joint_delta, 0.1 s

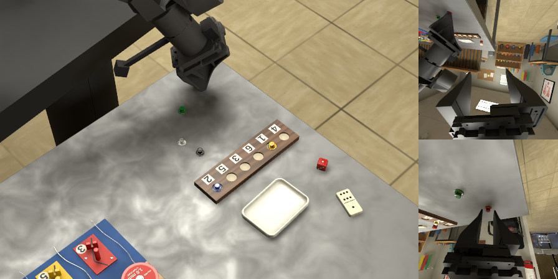R joints 48 28 111 10 90 1, 350 30 19, 34 39 -85, -75 67 1, 24. L joints 18 -59 161 12 87 12, 295 206 169, 86 -33 -39, 26 94 -22, 75. Camera 956 -634 952, -42 47 -78, 76 65 -1

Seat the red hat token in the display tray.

R500500500500500500498
